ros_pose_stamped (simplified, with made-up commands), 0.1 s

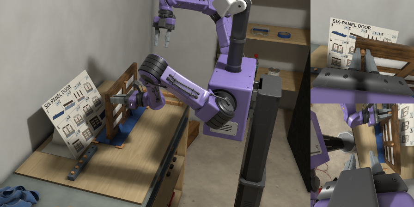R 401 -122 1345, 0 34 -94, 100 0 0, 40. L 574 57 1112, 99 0 -17, 0 -100 0, 14. Base. Camera -21 1411 1924, 24 -84 -49, -96 -29 3
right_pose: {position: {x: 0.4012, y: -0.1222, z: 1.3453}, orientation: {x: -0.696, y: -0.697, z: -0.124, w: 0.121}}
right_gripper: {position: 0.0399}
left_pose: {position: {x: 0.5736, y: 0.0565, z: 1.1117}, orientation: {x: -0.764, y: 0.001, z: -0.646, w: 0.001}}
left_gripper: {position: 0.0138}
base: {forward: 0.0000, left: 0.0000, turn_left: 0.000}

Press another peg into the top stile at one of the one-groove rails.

right_pose: {position: {x: 0.4010, y: -0.1223, z: 1.3455}, orientation: {x: -0.696, y: -0.697, z: -0.124, w: 0.121}}
left_pose: {position: {x: 0.5735, y: 0.0564, z: 1.1116}, orientation: {x: -0.764, y: 0.001, z: -0.645, w: 0.001}}
left_gripper: {position: 0.0238}
